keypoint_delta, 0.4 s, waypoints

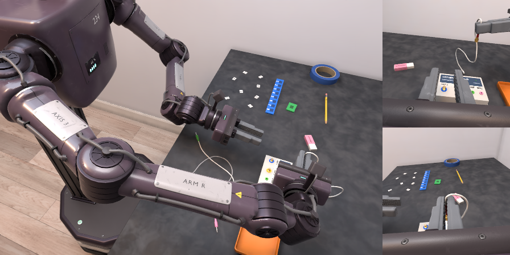R 274 540 404, 39 22 89, 92 -1 -40, 3. L 186 589 512, 92 19 -34, -35 0 -94, 24. Camera 706, 0 73 68, 100 0 0

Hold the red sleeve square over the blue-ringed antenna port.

R500557500505500498497500502 L500558500
